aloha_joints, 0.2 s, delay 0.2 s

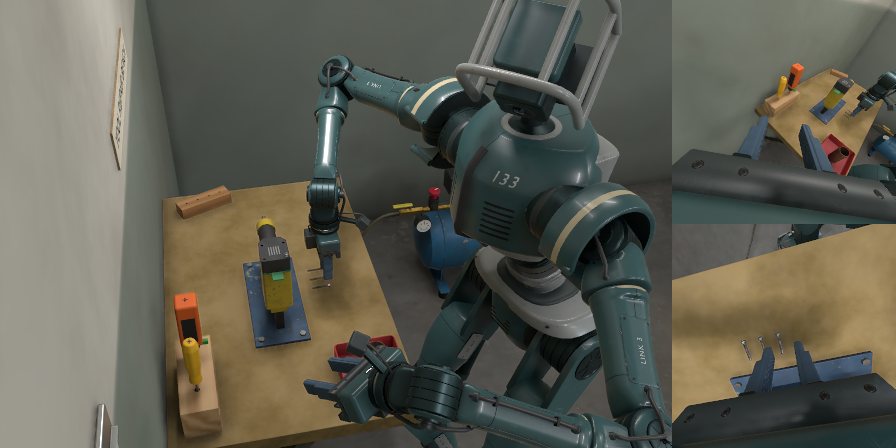R joints 79 78 -115 130 -117 65 -106, 281 -307 64, -1 1 -100, 26 97 0, 28. L joints 50 57 -36 102 108 -61 -38, 517 187 334, 34 -80 -49, -92 -40 1, 44. Torso joints 416. Base. Camera 808 826 1147, -35 -71 -61, -89 45 -1
[0.867, 1.002, -0.621, 1.780, 1.887, -1.068, -0.659, 0.40, 1.376, 1.362, -2.010, 2.276, -2.034, 1.133, -1.856, 0.26, 0.416, 0.000, 0.000, 0.000]

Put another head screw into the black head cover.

[0.868, 1.002, -0.621, 1.780, 1.887, -1.069, -0.658, 0.40, 1.342, 1.348, -2.072, 2.243, -2.107, 1.065, -1.832, 0.26, 0.416, 0.000, 0.000, 0.000]
